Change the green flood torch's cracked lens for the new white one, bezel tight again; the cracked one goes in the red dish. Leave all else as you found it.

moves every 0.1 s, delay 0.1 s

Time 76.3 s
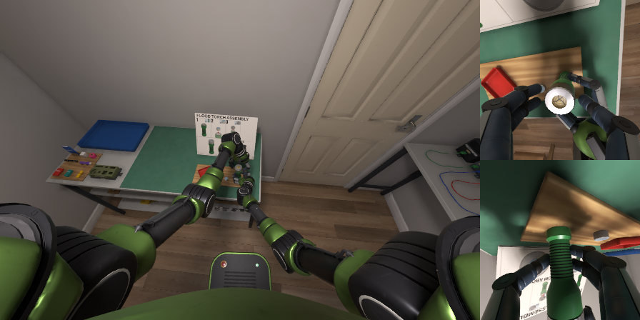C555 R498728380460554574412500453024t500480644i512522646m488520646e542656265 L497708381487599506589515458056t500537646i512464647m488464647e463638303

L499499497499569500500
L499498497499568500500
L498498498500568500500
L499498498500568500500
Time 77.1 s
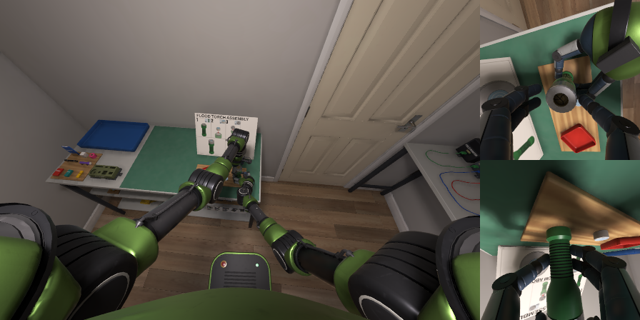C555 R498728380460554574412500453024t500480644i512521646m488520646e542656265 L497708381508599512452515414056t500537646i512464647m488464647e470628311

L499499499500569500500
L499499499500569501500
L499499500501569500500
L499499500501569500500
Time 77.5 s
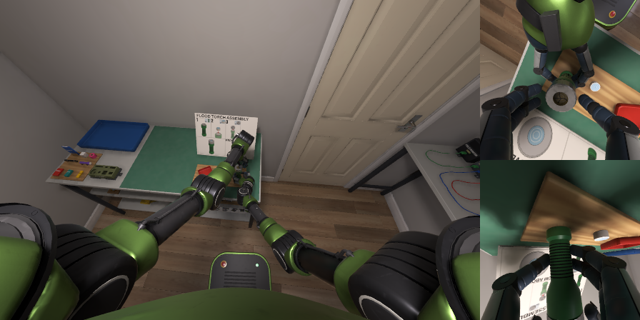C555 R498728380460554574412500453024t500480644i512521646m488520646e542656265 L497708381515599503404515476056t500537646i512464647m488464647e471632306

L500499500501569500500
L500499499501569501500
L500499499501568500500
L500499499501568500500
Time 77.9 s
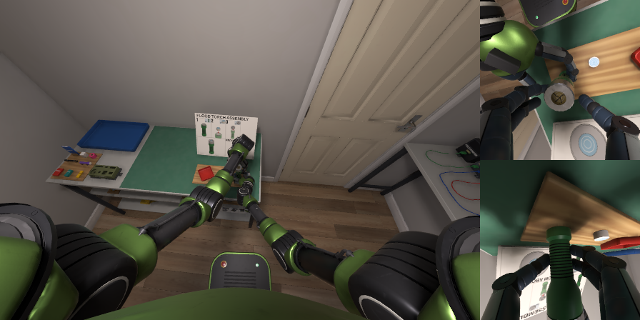C555 R498728380460554574412500453024t500480644i512521646m488520646e542656265 L497708382513599491417515554056t500537646i512464647m488464647e469639299

L501499500501568500500
L501499500502569500500
L500499500502557499500
L499499500502535499500
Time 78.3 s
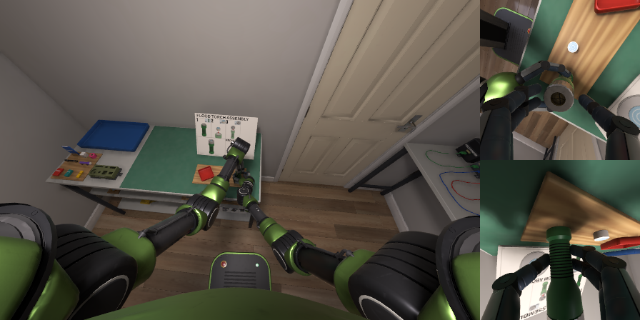C555 R498728380460554574412500453024t500480644i512521646m488520646e542656265 L497708382502599485483515597056t500537646i512464647m488464647e465644293

hold
hold
L500499499
hold
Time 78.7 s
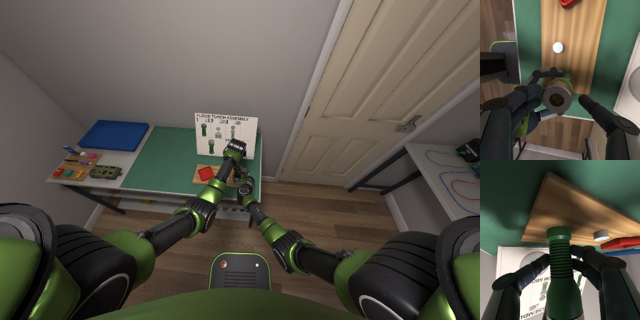C555 R498728380460554574412500453024t500479644i512521646m488520646e542656265 L497707382498599486513514598056t500537646i512464647m488464647e463645292

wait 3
L500500498
hold
hold
L499500498t500495500i500505500m500505500
L499501497
L499501497500499500500t500495500i500505500m500505500
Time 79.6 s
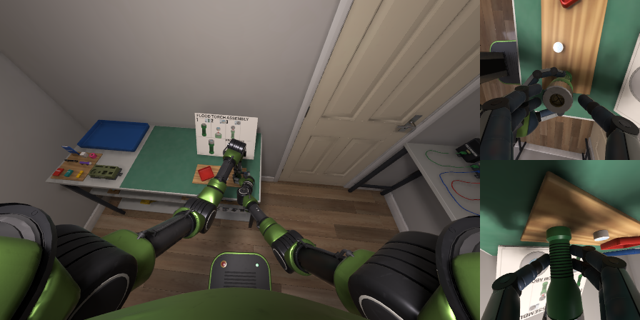C555 R498728380460554574412500453024t500480644i512521646m488520646e542656265 L497708382499599486513514598053t500535646i512466647m488465647e463645292

L499500498t500495500i500505500m500505500
Lt500495500i500505500m500505500
L500499499500498500500t500495500i500505500m500505500
L500499499500496500500t500495500i500505500m500506500
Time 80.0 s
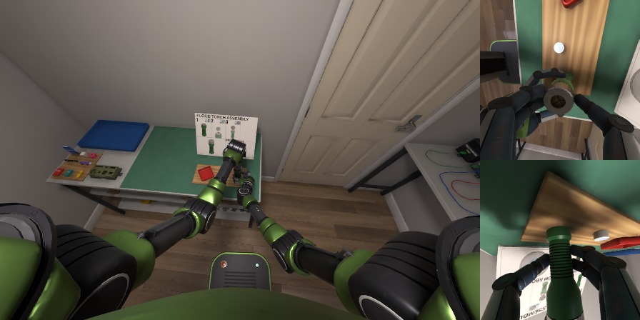C555 R498728380460554574412500453024t500479644i512521646m488520646e542656265 L497708381499599486512514598041t500529646i512472647m488471647e463645291

L500499499500490500500t500499500i500501500m500501500
L499499499499473500500t500488497i500508498m500509498
L499499499499453500500t500478492i500516495m500517495
L499499499500439501500t500470487i500523492m500523492
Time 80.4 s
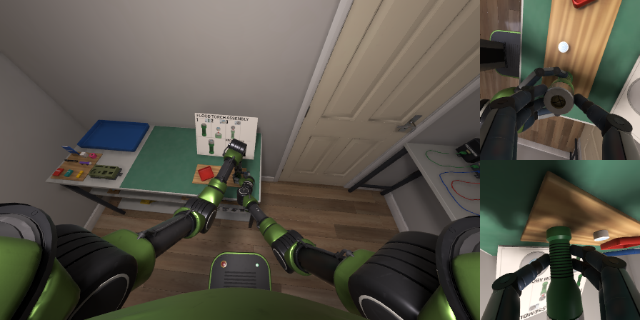C555 R498728380460554574412500452024t500480644i512521646m488520646e542656265 L497708381502599485493515599038t500528646i512473647m488472647e464645292

L499499499500433501500t500472488m500523492
L499498499500431501500i500524492m500525492
L499498498500431501500
L499498498500431501500
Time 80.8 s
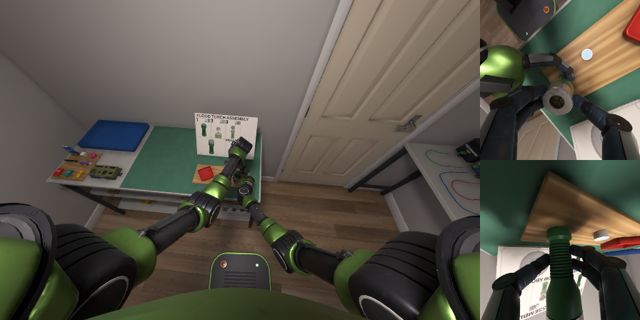C555 R498728380460554574412500453024t500479644i512521646m488520646e542656265 L497708381512599490426515565036t500526644i512473647m488472647e467642296

L499498498500431501500
L499498498499431501500
L500498497499431501500
L500498497499431501500
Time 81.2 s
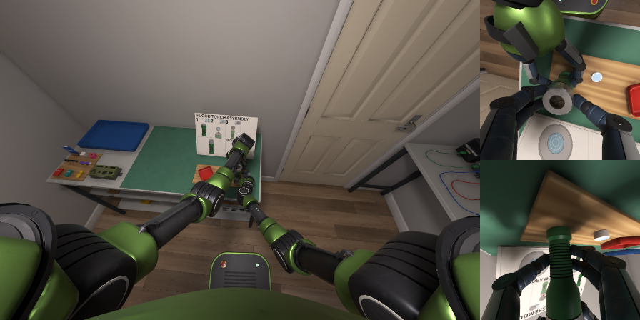C555 R498728380460554574412500452024t500479644i512521646m488520646e542656265 L497708381515599502402515490036t500526644i512473647m488472647e470635303

L501498497499431500500
L501498497499431500500
L501498497499431500500
L501498498499431499500
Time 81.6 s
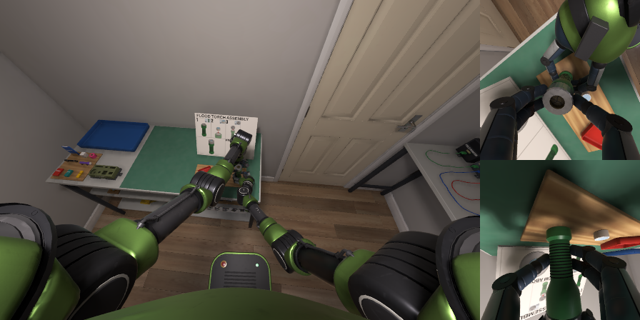C555 R498728380460554574412500452024t500479644i512521646m488520646e542656265 L497708381508599512440515421036t500526644i512473647m488473647e471629309

L501498498499431499500
L501498498499431499500
L502498498499431499500
L502498499500431499500
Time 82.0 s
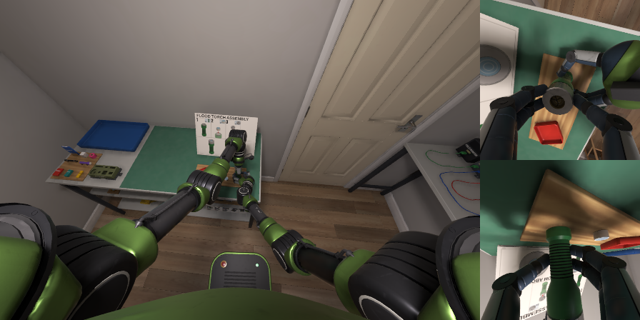C555 R498728380460554574412500452024t500479644i512521646m488520646e542656265 L497708381497599514516515402036t500526644i512474647m488473647e468629311

Rt500524490m500478491 L502498500500431498500
L501498500500431498500
L501498500500430498500
L501498500501430499500
